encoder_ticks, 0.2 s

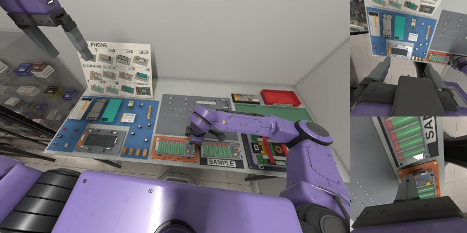R joints 73 35 97 130 37 119 146, 325 -56 848, 0 0 -100, -100 7 0, 5. L joints 170 55 41 95 6 -143 84, 406 346 1199, 0 0 -100, 0 -100 0, 94. Torso joints 681. Base. Head 7 58. Camera 119 9 1383, 53 7 -85, 12 -99 0
2876,2449,3151,3524,2466,3404,3711,5,3979,2670,2516,3123,2113,422,3008,94,681,0,0,2048,2129,2707

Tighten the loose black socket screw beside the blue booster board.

2875,2449,3152,3524,2466,3404,3711,0,3979,2670,2516,3123,2113,422,3008,94,681,0,0,2048,2129,2707
